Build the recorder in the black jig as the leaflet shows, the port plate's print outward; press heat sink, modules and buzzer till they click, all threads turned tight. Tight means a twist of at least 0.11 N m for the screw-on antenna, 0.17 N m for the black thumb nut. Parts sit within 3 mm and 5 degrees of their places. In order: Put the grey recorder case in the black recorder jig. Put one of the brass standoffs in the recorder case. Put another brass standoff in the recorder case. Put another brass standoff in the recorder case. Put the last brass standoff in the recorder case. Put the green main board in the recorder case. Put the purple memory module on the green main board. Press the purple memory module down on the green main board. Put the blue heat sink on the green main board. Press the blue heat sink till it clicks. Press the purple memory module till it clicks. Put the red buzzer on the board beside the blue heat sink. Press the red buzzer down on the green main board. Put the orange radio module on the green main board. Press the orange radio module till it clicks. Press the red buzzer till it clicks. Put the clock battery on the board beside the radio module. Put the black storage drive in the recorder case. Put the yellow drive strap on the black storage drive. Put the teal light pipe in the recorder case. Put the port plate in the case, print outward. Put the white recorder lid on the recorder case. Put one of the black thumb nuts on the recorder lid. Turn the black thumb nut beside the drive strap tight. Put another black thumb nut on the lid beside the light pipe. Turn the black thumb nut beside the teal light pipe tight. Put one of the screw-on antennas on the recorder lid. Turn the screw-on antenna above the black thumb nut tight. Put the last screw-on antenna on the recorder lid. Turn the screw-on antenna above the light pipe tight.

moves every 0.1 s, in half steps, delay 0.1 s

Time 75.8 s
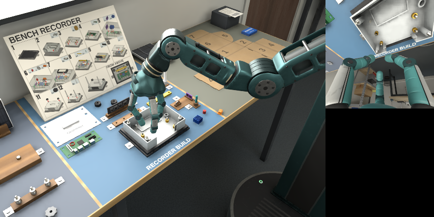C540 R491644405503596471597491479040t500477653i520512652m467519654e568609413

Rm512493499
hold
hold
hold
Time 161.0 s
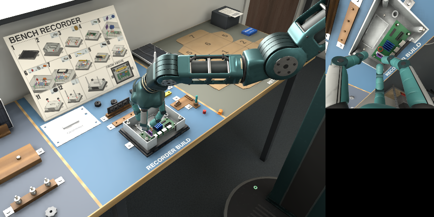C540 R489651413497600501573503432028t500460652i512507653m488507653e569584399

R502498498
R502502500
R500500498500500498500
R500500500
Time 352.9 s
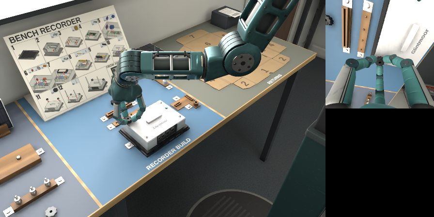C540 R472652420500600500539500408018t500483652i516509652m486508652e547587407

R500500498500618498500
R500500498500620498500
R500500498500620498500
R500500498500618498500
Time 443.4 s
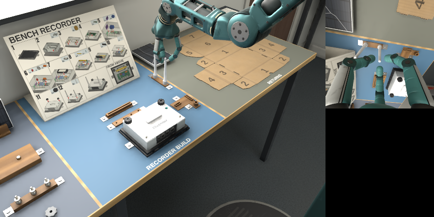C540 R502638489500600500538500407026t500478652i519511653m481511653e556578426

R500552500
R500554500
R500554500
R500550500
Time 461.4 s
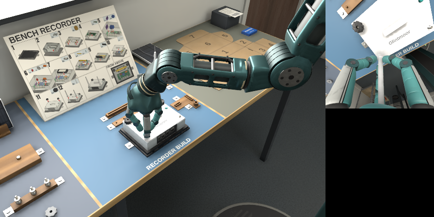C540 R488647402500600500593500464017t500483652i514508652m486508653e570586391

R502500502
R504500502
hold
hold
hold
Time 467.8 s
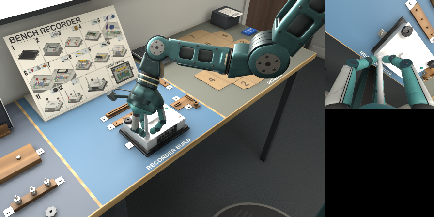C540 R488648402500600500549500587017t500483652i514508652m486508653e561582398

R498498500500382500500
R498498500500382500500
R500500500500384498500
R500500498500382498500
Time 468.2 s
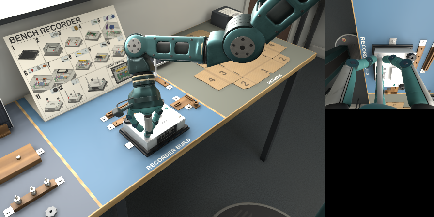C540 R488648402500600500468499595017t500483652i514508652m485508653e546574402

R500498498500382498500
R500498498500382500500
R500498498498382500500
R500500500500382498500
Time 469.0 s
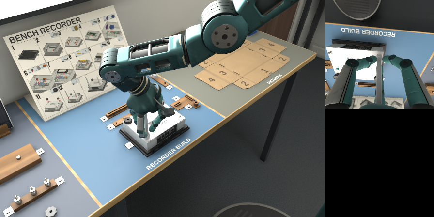C540 R488648402500600499408500460017t500483652i514508652m485508653e531563393

R502500500500382500500
R502500500502382500500
R502500500502384500500
R502500500500384500500
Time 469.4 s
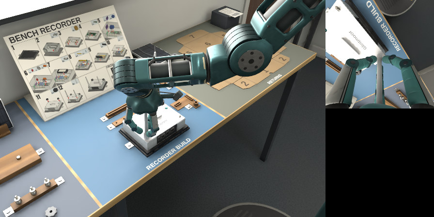C540 R488648402500600500467500406017t500483652i514508652m485508653e544574388

R502500500500382500500
R502500500500382500500
R502502500500384500500
R502502500498386500500
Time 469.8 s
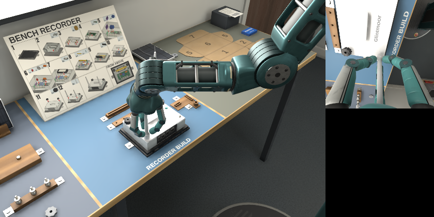C540 R488648402501600500547500412017t500483652i514508652m485508653e560582388

R500500502498388500500
R498498502500412502500
R498500502500452504500
R500500502500484502500
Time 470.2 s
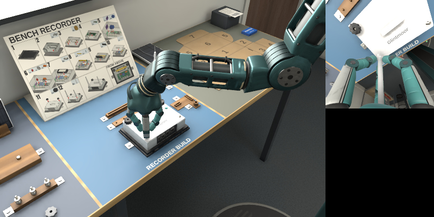C540 R488647402500600500592500462017t500483652i514508652m485508653e569585391

hold
hold
Rt500505500i496498500m505497500
hold
Rt500505500i496498500m505497500
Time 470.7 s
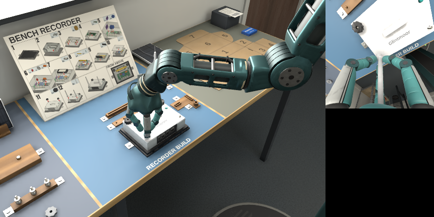C540 R488648402500600500593500464015t500484652i514508652m486508653e570586391

Rt500505500i498499500m505497500
Rt500501500m502499499
Rt500504497i493496496m507496495
R500502500t500509494i487493492m513493491
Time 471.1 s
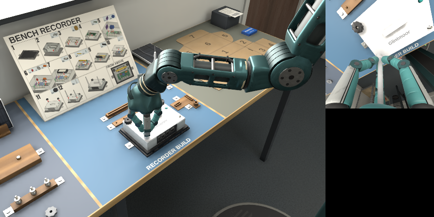C540 R488647402500600500593500464008t500488653i512507653m490506653e570586391

Rt500512493i485491490m516491490
R500500500500518500500
R502500500500558498500i486492492
R502500500500592498500t500510495
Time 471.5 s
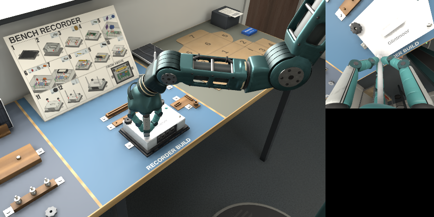C540 R488648402500600500590500456005t500489652i510506652m491505652e570586391

R502500498502610500500
R502500498502618500500
R502500498502618500500
R502500498500618500500
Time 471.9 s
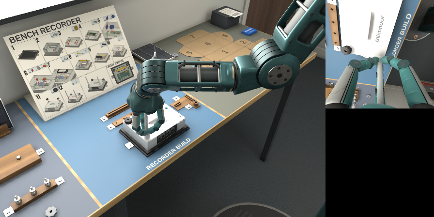C540 R488648402500600500533500406006t500489652i510506652m491505652e561583388

R502500498500618498500
R502500498500618498500
R502500496500618498500
R500500496500618498500
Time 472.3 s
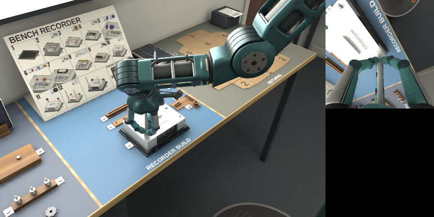C540 R488648403500600500453500412005t500489652i510506652m491505652e546575388

R500500496500618498500
R500500498500618500500
R502500498500618500500
R502500498498618500500
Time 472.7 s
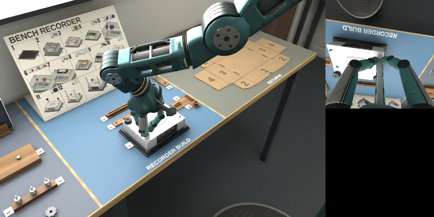C540 R488648402500600501403500475005t500489652i510506652m491505652e532564392

R500500498498616500500
R500500498500616500500
R500500498500618500500
R500500498500618502500
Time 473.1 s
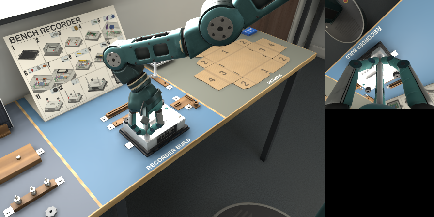C540 R488648402501600501416500554006t500489652i510506652m491505652e531562400

R500500498500618502500
R500500498500618502500
R500502498500616500500
R500502500500618500500
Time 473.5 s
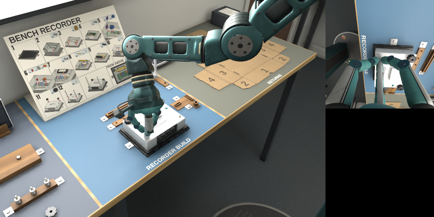C540 R488648402501600501483499599006t500489652i510506652m491505652e545573402

R500500500500618500500
R502500500500618502500
R502502500502616502500
R502502500502616500500
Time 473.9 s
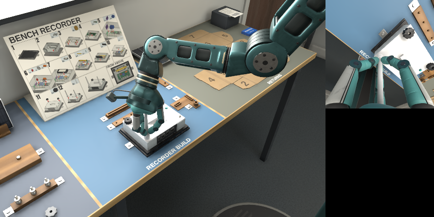C540 R488648402501600500561500579005t500489652i510506652m491505652e560582399

R502502500502612500500
R502502500500602502500
R500500498500566502500
hold
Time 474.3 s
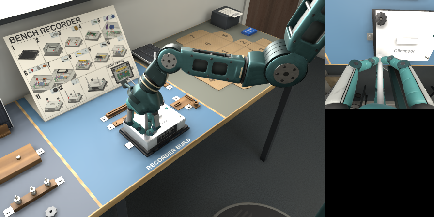C540 R488648402500600499599500517005t500489652i510506652m491505652e570585394

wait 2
Rt500505497i493495496m507496496
Rt500501500i499500500m501500500
Rt500499500i501500500m499500500
Rt500498500i501501500m499501500
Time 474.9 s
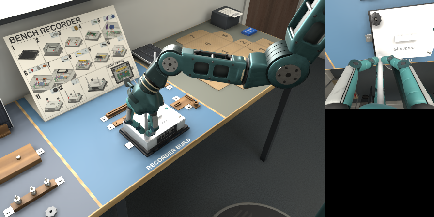C540 R488648402500600500599500512008t500488652i512507653m490506653e571586393

Rt500498499i501501499m498501499
Rt500498500i502501500m498501500
Rt500498500i502501500m498501500
hold
R502500502500478500500t500499500m498501500
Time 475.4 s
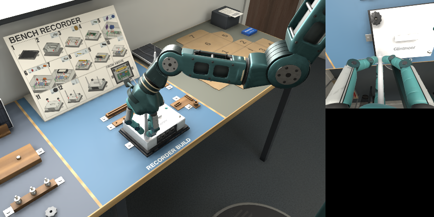C540 R488648402500600500599500512013t500486652i514508652m488507652e571586393

R502500502500438498500t500499500m498501500
R500498502500406500500
R498498500500390500500t500499500
R498500500498384500500
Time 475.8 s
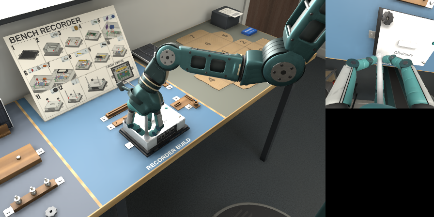C540 R489648402501600500588499547016t500484652i514508652m486508652e568585395

R496500500498382500500
R498500502498382500500
R498498502500382500500
R500498500498382500500
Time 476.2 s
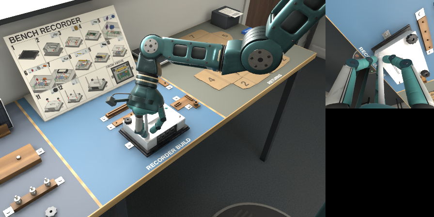C540 R488648402500600500526499597016t500484652i514508652m486508652e555580400

R500498500498382498500
R500500500500382498500
R498498500500382500500
R500500498500384500500
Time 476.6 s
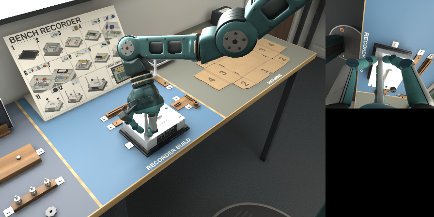C540 R488648402500600500446500584016t500484652i515508652m486508652e540570402

R500498498500384498500
R500498498500382498500
R500498498498382500500
R500500500498384500500
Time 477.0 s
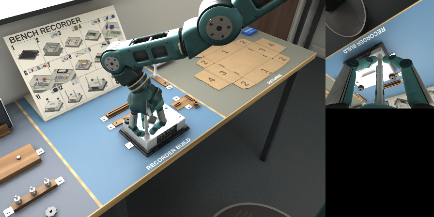C540 R488648402500600500402500517016t500484652i515508652m486508652e529561397

R502502500500382500500
R500500500500382500500
R502500498500382500500
R500500500500384500500
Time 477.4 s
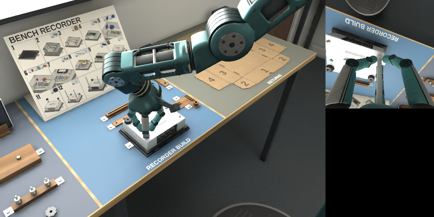C540 R488648402500600499421500439016t500484652i515508652m486508652e536568390

R502502500502384500500
R502500500500382500500
R504500500500382500500
R502500500500384500500
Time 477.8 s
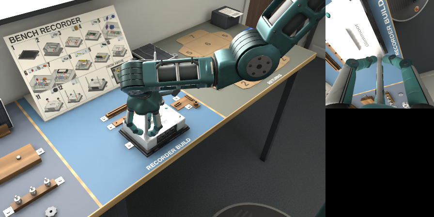C540 R488648402501600500491500400016t500484652i515508652m486508652e551578387

R502500500500384500500
R502500502498384500500
R502500502498388502500
R500500502498402502500
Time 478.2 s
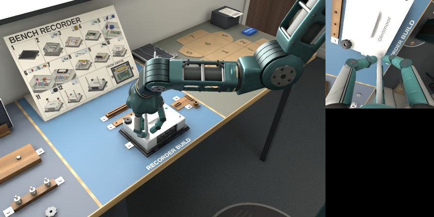C540 R488648402502600500567499426016t500484652i515508652m486508652e565584389

R498500502500440502500
R498500502500476502500
hold
hold
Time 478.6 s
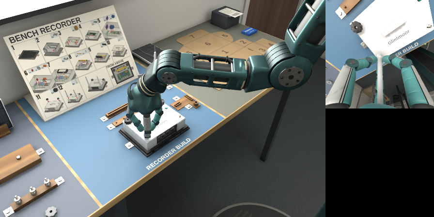C540 R488648402500600500593500464016t500484652i515508652m486508652e570586391

Rt500502500i497498500m503498500
Rt500504500i496498500m504498500
Ri496498500m504498500
Rt500504501i496497500m504497500
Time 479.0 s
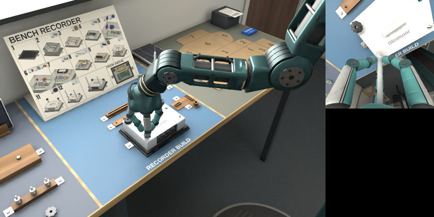C540 R488648402500600500593500463012t500486652i512507652m488507653e570586391

Rt500499500i499500500m504497500
Rt500501499i498499499m502499499
Rt500505497i492495495m507496495
Rt500509496i488493493m510494493
R500500500500510500500
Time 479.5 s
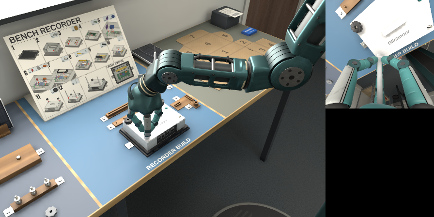C540 R488648402500600500593500463008t500487652i511506653m491505652e570586391

R500500500500546498500
R500500500500582498500i490494494
R500500498502606500500
R500500498502614500500t500509496i489493494m511494494
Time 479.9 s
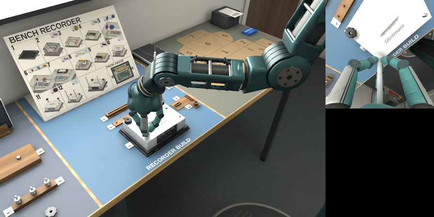C540 R488648402501600499579499438006t500488652i510506652m491505652e567585390

R500500498502618500500t500510495i487492493m512493493
R500500500500618500500t500511494i486491491m513492491
R500500500500618500500
R500500500500618500500
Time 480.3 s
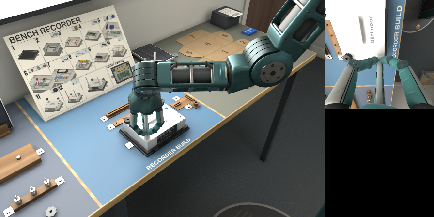C540 R488648402500600500509500400006t500488652i509505652m491505652e555580388

R500500498502618498500m513492492
R500500498500618498500
R500500500500618500500
R502500500500618500500
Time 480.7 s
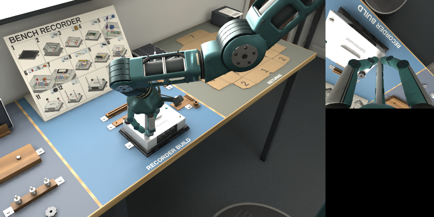C540 R488648402500600500433500426005t500488652i509505652m491505652e539570389

R502500500500616500500
R502500500500618500500
R502500498500618500500
R502500498500618500500
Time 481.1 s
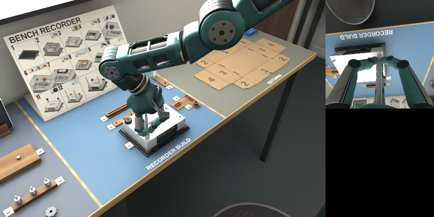C540 R488648402500600501400500500005t500488652i509505652m491505652e530562396

R502502498498616500500i487491492m513491492
R502502498498616500500
R502502498500616500500
R500502498500618502500i487491492m513491492
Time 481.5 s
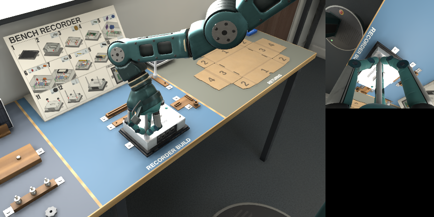C540 R488648403501600500432500573005t500488651i509505652m491505652e536567402

R500502498500618502500i487491492m513491492
R502502498500618502500i487491492m513491492
R500502498500618502500i487491492m513491492
R500502498502618502500i487491491m513491492
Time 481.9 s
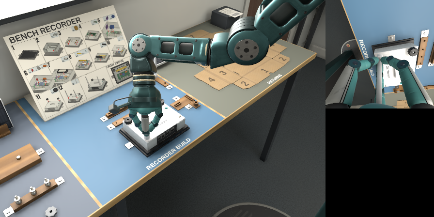C540 R488648403501600500508500600005t500488651i510506652m491505652e551577401

R500502498502618502500i487491491m513491492
R500502498502618502500i487491491m513491492
R500502498502614502500i487491492m513491492
R500502498502608502500i487490492m512491492
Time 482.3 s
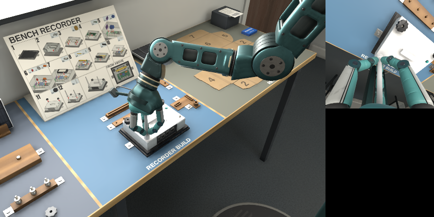C540 R488648402502600500578499562005t500488651i510506652m491505652e565584396

R498500498502578504500i486490491m512491492
Ri486490491m512491492
R498500500502510502500i486490491m512491492
Ri486490491m512491492
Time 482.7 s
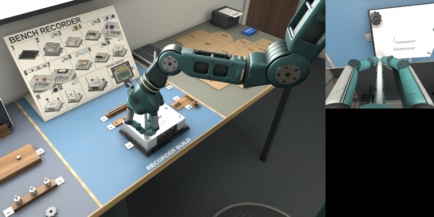C540 R488648402500600499599500512005t500488651i510506652m491505652e570586393

Ri487490491m512491492
Rt500510495i488491492m511492492
Rt500504498i494496497m505496497
Rt500499500i500500501m499500500
Rt500499500i501500500
Rt500498500i501501500m499501500
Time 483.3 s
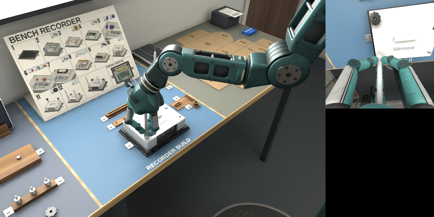C540 R488648402500600499599500511009t500487652i511506653m490506652e571586393

Rt500498500i502501499m499501500
hold
R500500500t500500499m499501500
R500500500500498500500t500501500
R502500500500470500500t500500501i501501500m498501500
R502500500500430498500t500499501m498501500
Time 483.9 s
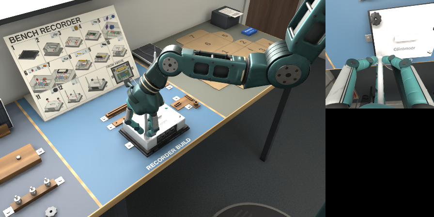C540 R488648402500600500599500512012t500485651i513508652m488507652e571586393

R500498502500400500500
R498498502500386500500t500499500m499501500
R498500502498384500500t500499500
R498500500498382500500t500499500
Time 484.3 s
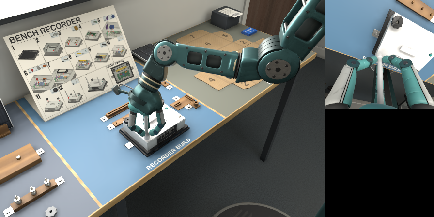C540 R489648402501600500575499567015t500485652i514508652m486508652e565584396

R498500500498382500500
R498498500500382500500
R498498500500382500500
R500500500500384498500
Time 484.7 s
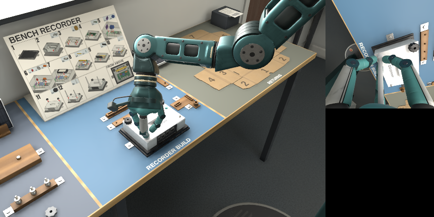C540 R488648402500600500501500600016t500484652i514508652m486508652e550577401

R500500500498384498500
R500498500498382498500
R500498498500382500500
R500498498500384500500
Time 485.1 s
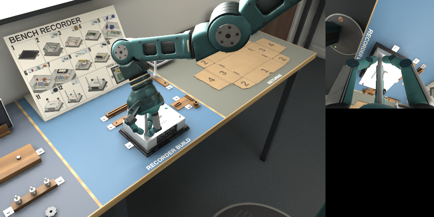C540 R488648402500600500427500568016t500484652i514508652m486508652e535566402

R500500498500382500500
R500500500500382500500
R502500500500382498500
R502500500500384498500
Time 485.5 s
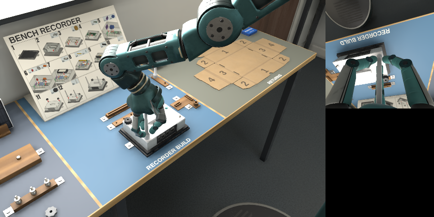C540 R488648402500600500400500492016t500484652i514508652m486508652e530562395

R500500500500382500500
R502500500500384500500
R502500498500384500500
R502500500500382500500
